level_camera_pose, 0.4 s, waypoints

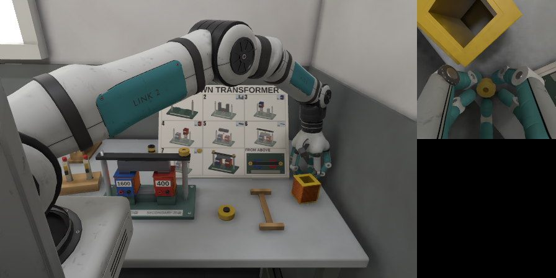R 315 463 712, 7 99 -7, -8 8 99, 34, tips 0 -25 146, 24 -8 147, 15 20 146, -15 20 147, -23 -8 146. Base. Camera 486, 0 43 90, 100 -1 0
R579616428507599493492508599034t500500500i500500500m500500500r500500500l500500500 B500500500

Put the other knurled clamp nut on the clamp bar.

R579618428507599492492508599034i500500499r500501499
